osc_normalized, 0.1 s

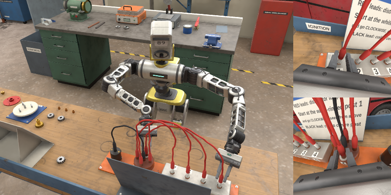R 612 90 122, 83 27 -49, 31 -95 0, 24. L 665 465 119, 85 -19 -48, -21 -98 0, 24. Base. Camera 1431 411 1070, -76 -29 -58, -33 94 -3

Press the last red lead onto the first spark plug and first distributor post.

[-0.032, -0.009, 0.017, 0.000, 0.000, 0.000, 0.42, -0.035, 0.006, 0.015, 0.000, 0.000, 0.000, 0.56, 0.000, 0.000, 0.000]
